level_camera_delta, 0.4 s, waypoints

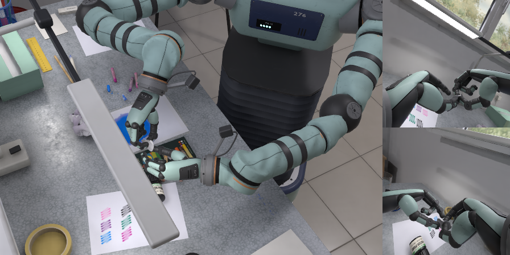R -59 804 614, 16 92 -37, -70 -16 -70, 0, tips 13 33 90, 16 42 92, 5 38 52. L -51 804 599, -71 24 66, 70 16 70, 6, tips 13 -26 105, 13 -52 105, 5 -37 63. Camera 963, 3 77 64, 100 -4 0

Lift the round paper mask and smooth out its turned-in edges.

R500500500500500500501t505519487i504483486m500500500 L495502503500500499500t500500500i500500501m500500500
